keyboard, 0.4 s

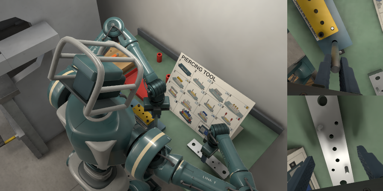R 274 1103 489, 1 100 -1, -75 0 -66, 76. L 35 1019 647, 0 100 1, 100 0 4, 15. Base. Camera 1160, -2 80 60, 100 2 0

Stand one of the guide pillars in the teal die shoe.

L> a1 f16 x15
